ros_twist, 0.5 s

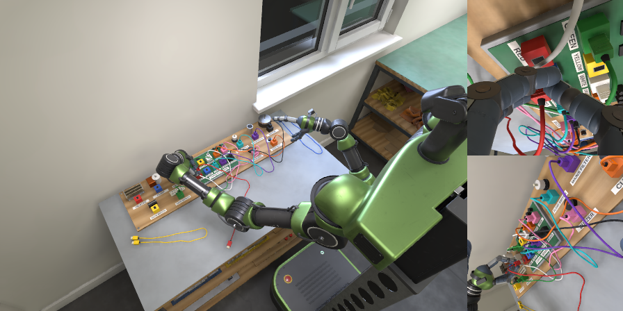R 563 -68 1026, 68 37 -63, -45 -47 -76, 126, tips 0 -75 146, 12 74 146, -12 74 146. L 692 345 888, -5 -44 -90, 90 -42 15, 0, tips 0 7 143, 12 4 141, -12 -17 147. Base. Camera -55 610 1995, 51 -33 -79, -56 -83 -2

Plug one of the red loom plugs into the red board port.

right_twist: {linear: {x: 0.000, y: 0.000, z: 0.000}, angular: {x: 0.00, y: 0.00, z: 0.00}}
right_gripper: {position: 0.126}
right_thumb: {thumb_x: 0.000, thumb_y: 0.000, thumb_z: 0.000}
right_index: {index_x: 0.000, index_y: 0.000, index_z: 0.000}
right_middle: {middle_x: 0.000, middle_y: 0.000, middle_z: 0.000}
left_twist: {linear: {x: 0.000, y: -0.003, z: 0.000}, angular: {x: 0.00, y: 0.00, z: 0.00}}
left_gripper: {position: 0.000}
left_thumb: {thumb_x: 0.000, thumb_y: 0.009, thumb_z: 0.005}
left_index: {index_x: 0.000, index_y: -0.007, index_z: 0.005}
left_middle: {middle_x: 0.000, middle_y: -0.006, middle_z: 0.006}
cmd_vel: {linear: {x: 0.000, y: 0.000}, angular: {z: 0.000}}
